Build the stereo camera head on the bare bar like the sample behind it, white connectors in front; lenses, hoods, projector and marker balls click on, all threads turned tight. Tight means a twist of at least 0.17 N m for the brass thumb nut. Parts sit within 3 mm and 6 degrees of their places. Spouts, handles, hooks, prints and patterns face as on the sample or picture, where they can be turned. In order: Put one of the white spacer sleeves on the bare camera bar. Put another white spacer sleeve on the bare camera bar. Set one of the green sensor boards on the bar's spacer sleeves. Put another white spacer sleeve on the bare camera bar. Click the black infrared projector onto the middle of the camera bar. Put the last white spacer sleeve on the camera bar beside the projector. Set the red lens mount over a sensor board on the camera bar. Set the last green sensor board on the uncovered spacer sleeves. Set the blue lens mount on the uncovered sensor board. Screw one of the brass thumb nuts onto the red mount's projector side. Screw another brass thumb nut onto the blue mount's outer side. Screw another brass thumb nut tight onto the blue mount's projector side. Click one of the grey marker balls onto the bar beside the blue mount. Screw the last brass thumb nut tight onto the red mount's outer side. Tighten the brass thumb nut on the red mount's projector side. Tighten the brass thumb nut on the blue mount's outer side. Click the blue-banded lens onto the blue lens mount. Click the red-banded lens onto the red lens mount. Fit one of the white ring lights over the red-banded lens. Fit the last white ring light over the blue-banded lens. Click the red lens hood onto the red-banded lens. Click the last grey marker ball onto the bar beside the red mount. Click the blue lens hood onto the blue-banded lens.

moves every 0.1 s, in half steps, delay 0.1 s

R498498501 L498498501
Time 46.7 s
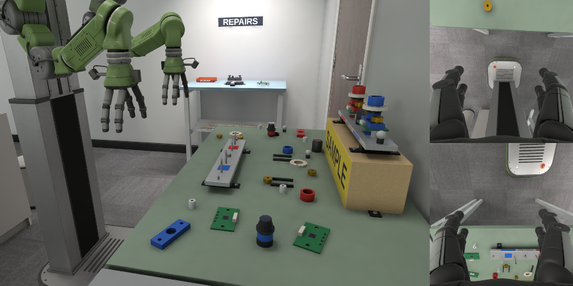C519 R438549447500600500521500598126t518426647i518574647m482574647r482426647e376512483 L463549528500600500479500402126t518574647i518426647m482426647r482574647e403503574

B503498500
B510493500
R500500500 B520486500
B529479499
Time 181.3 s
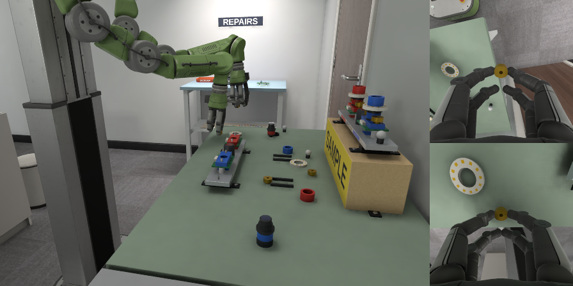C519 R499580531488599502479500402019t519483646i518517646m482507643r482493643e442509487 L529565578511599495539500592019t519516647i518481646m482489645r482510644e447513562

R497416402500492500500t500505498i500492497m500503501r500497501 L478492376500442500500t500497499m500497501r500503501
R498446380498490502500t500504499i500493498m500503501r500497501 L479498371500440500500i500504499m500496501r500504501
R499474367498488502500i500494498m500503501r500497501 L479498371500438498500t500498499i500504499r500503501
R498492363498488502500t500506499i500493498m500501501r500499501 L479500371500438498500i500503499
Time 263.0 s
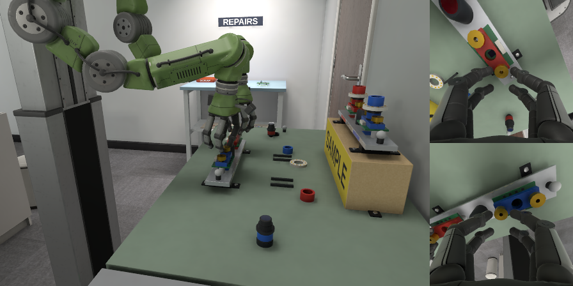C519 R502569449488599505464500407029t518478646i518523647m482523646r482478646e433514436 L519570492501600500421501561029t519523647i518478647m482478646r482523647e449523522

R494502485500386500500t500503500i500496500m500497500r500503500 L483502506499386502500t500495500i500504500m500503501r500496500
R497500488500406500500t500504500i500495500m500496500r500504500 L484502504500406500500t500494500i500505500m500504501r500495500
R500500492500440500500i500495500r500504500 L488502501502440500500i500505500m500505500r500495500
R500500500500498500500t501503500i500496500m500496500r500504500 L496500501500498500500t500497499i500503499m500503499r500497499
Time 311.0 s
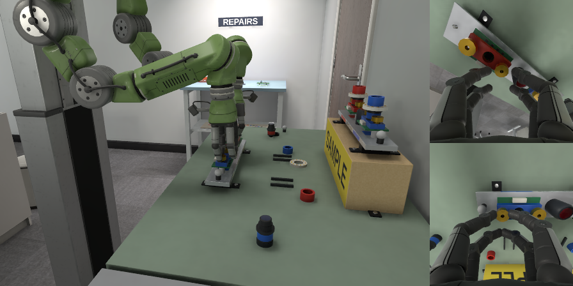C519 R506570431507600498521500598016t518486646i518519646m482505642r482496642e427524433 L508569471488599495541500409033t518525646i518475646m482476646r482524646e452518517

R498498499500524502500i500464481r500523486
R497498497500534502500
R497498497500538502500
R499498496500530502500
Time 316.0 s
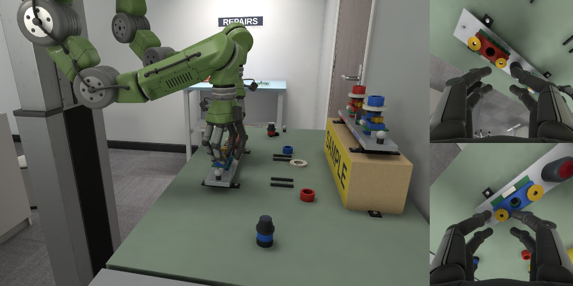C519 R506570429502600497573500569033t518476647i518525647m482524646r482476647e429524432 L508561471488599495541500409033t518525646i518475646m482476646r482524646e453515516

R502500501500484500500t500512500i500489500m500489500r500511500
R502500501500488500500t500511500i500488500m500488500r500512500
R500500502500494500500t500504498i500495498m500495498r500505498
Rt500516492i500479490m500481490r500519490
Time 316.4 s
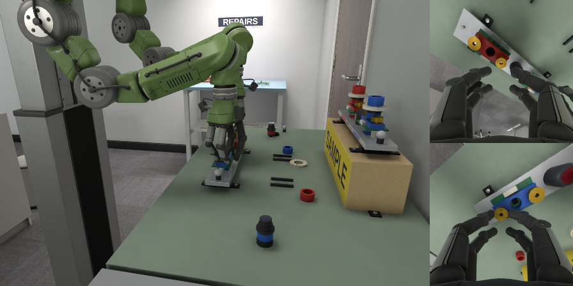C519 R506570429502600498567500574020t518482648i518518648m482514647r482486647e430524432 L508561471488599495541500409033t518525646i518475646m482476646r482524646e453515516

Rt500528484i500464478m500469479r500532479
Rt500524488i500468483m500476486r500524486
Rt500526486i500466480m500479487r500521487
Rt499529484i500462477m500475484r500525484
Rt499531481i500458472m500472480r500528480
R499498502500508500500
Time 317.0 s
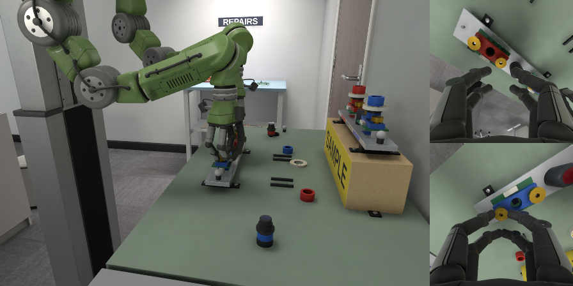C519 R506570429502600497567500574017t519484646i518517646m482505641r482495641e430524432 L508561471488599495541500409033t518525646i518475646m482476646r482524646e453515516

R498498500500522500500m500472481
R496496499502532500500
R495496497502538500500
R498498499502530501500
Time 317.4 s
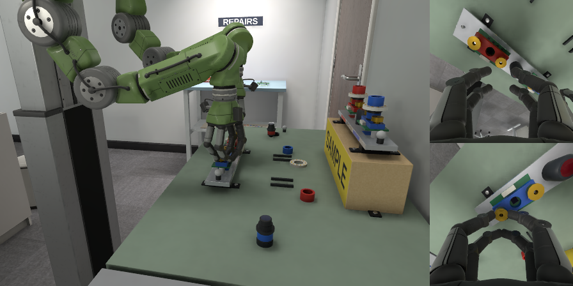C519 R506570429502600498578500562016t518484645i518517645m482505640r482495641e429524432 L508561471488599495541500409033t518525646i518475646m482476646r482524646e453515516

R498496500500516500500
hold
R500496502500502500500
hold
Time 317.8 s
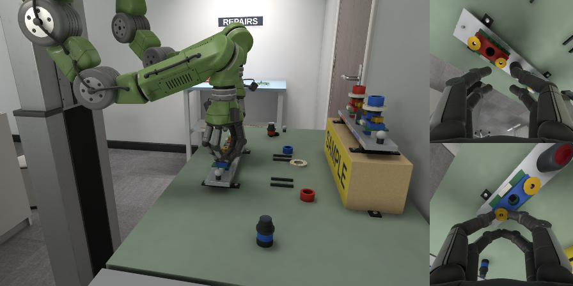C519 R505570428501600498584500554016t517484645i518516645m482505640r482495641e429525432 L508561471488599495541500409033t518525646i518475646m482476646r482524646e453515516

hold
R496496501500522500500
R494496499502544500500
R494498499502550500500
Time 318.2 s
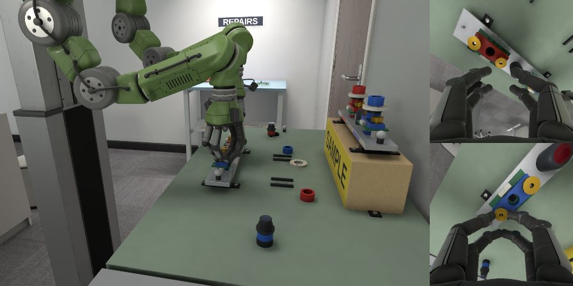C519 R505570428501600498589500545016t517484645i518516645m482505640r482495641e429525432 L508561471488599495541500409033t518525646i518475646m482476646r482524646e453515516

R494498499502544500500
R496496501502528501500
Rt503530483i499459473
R499498502500504500500
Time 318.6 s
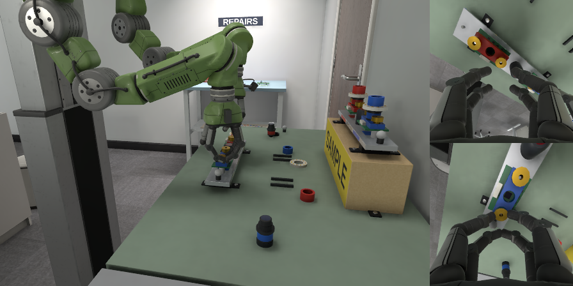C519 R504570428500600499597500522016t516484645i518517645m482505640r482495641e429525432 L508561471488599495541500409033t518525646i518475646m482476646r482524646e453515516

Ri499459473
Ri499460474
R496496511500502500500i499460475
R494496512500512500500i499460475 L497498505500500498500
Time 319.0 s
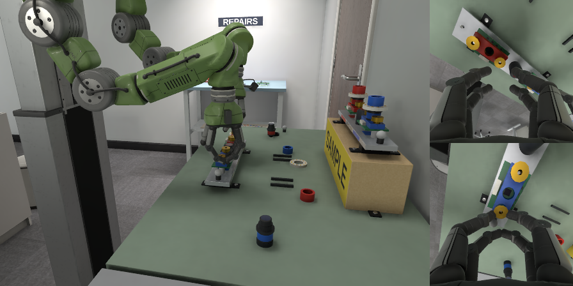C519 R504570427500600499598500521015t518485645i518515644m482505640r482495641e429525432 L508561471488599495541500409033t518525646i518475646m482476646r482524646e453515516

R494498510502524500500i499460475
R492498510502528500500i499461475
R492498510502526500500i498461475
R494498512502516501500i498461475
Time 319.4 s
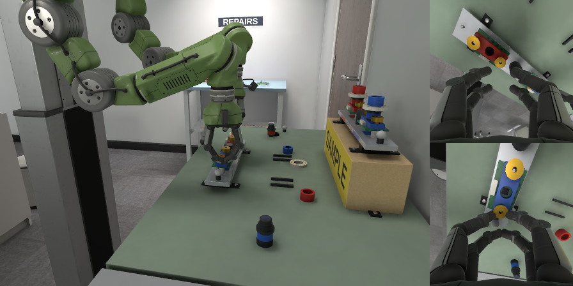C519 R503570426500600498600500505014t518485645i518515644m482505640r482495641e428526432 L508561471489599495541500409033t518525646i518475646m482476646r482524646e452515516

Ri498461475
Ri498461475
Ri498461475
Rt501523488i498469483m500478486r500522486
R497498513502502500500t500508497i499488496m500492496r500508496
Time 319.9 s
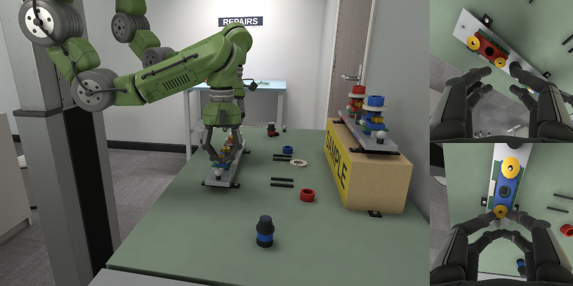C519 R503570426500600499600500501014t517485645i518515644m482505641r482495641e428525432 L508561471489599495541500409033t518525646i518475646m482476646r482524646e452515516

Rt500499500i500500501m500500501r500500501
R496498511500502500500t501499500i500501500m500501500r500499500
Rt501499499i500501499m500501499r500499499
Rt501500499i500501499m500501499r500499499
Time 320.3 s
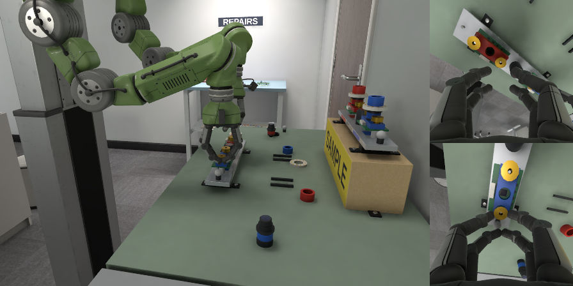C519 R503570428500600499600500500021t517481646i518518646m482507641r482493642e428526432 L508561471489599495541500409033t518525646i518475646m482476646r482524646e452515516

Rt500496499i500504499m500507501r500493501
R500498500t501494501i500506501m500512504r500488504
Ri500506501m500513504r500487504
R498498500t501498501i500503501m500510503r500490503
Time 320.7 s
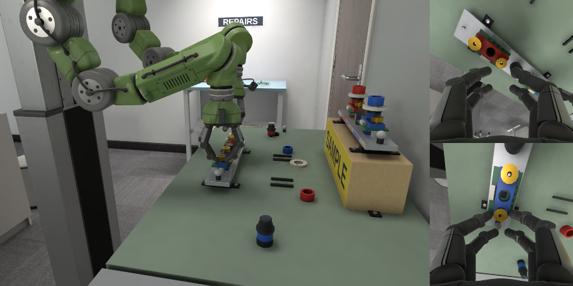C519 R503570428500600499600500500032t518476646i518524646m482517644r482483644e428526432 L508561471489599495541500409033t518525646i518475646m482476646r482524646e452515516

Rm500506502r500494502
Rm500504501r500496501
Rm500502501r500498501
R498496500 L499498502t500501500m500499500r500501500
R498486500 L504498507
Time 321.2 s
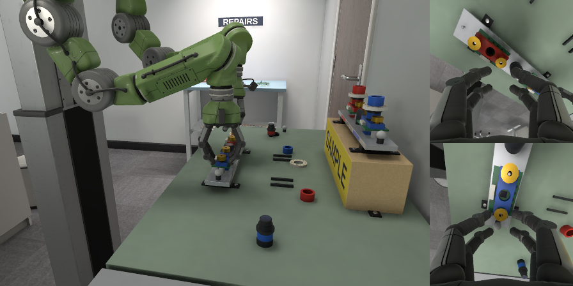C519 R503570428500600499600500500033t518475646i518525646m482523646r482476646e428526432 L508561471489599495541500409033t518525646i518475646m482476646r482524646e452515516

R500476498m500501500r500499500 L510500516
R503476487 L523500538501500498500
R508484472500496500500 L539498561
R517492443500492500500 L556498583503500495500
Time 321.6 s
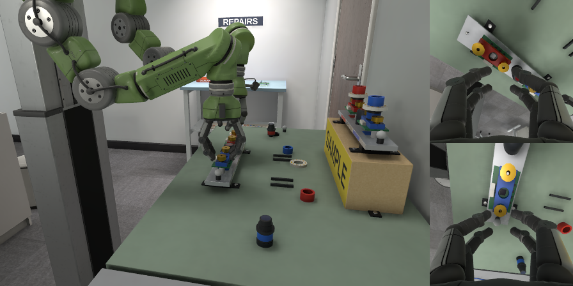C519 R504566426500600499600500500033t518475646i518525646m482525646r482475647e430524431 L512561477490599496541500409034t518525646i518475646m482475646r482525646e454514518

R525496414500490500500 L567498595503500493500
R530498392500488500500 L571502603503500493500
R534500383500486500500 L569504603503500495500
R536500379498486500500 L569514603505500495500
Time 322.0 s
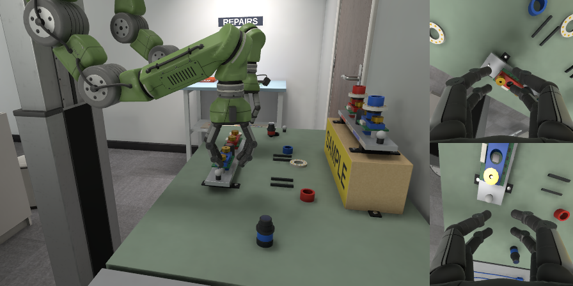C519 R510565407500600500600500508033t518475646i518525646m482525646r482475647e439521424 L527561497493600496541500409034t518525646i518475646m482475646r482525646e459513522

R536498379498486499500 L569520603504500493500
R534496381498486499500 L569524603504500493500
R534498383500486498500 L569524601504500493500
R529506397500488498500 L560524591504500493500
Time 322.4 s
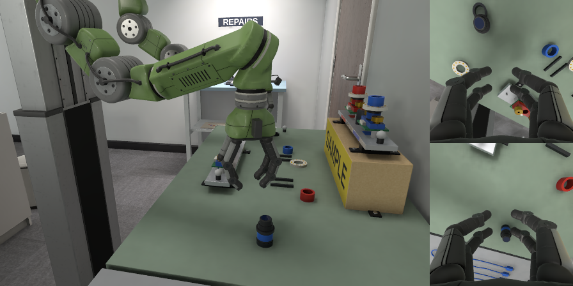C519 R517566384499600500598500517033t518475646i518525646m482525646r482475647e448517416 L540565516496600498541500409034t518525646i518475646m482475646r482525646e466512525

R525514414498490499500 L550524575503500493500
R516520445498492499500 L532518548
R506522474 L514510525
R500516492 L502504510
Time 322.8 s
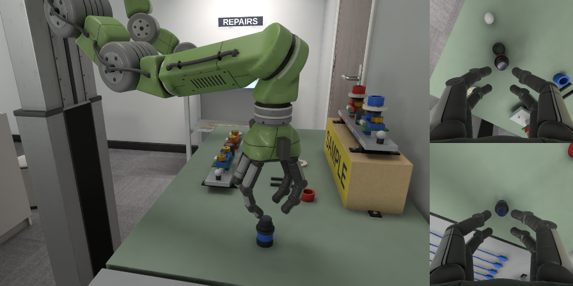C519 R522569366500600500597500525033t518475646i518525646m482525646r482475647e456510405 L551570532499600500541500409034t518525646i518475646m482475646r482525646e474511530

hold
hold
hold
hold
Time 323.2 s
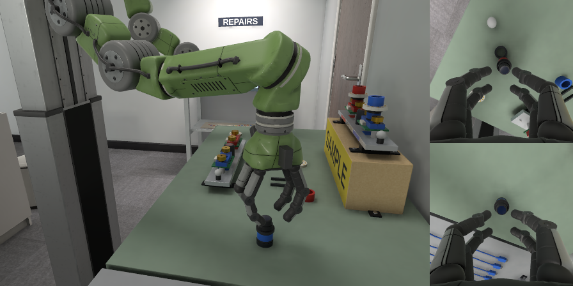C519 R523571364500600500597500525033t518475646i518525646m482525646r482475647e456510405 L552571533500600500541500409034t518525646i518475646m482475646r482525646e474511531

hold
L498498500
hold
hold
